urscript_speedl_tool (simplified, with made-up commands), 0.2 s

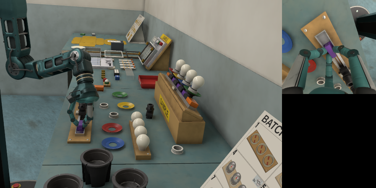R -186 481 959, -8 100 -2, -59 -3 80, 15, tips 0 -14 150, 17 10 152, -12 7 150. Base. Camera 1318, 2 34 94, 100 -7 0

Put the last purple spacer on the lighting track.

speedl(in_tool([-0.036, 0.073, -0.001, 0.00, 0.00, 0.00]), a=5)
rq_move(254)
set_thumb([0.000, 0.000, 0.000])
set_index([0.000, 0.000, 0.000])
set_middle([0.000, 0.000, 0.000])
set_base([0.000, 0.000, 0.00])
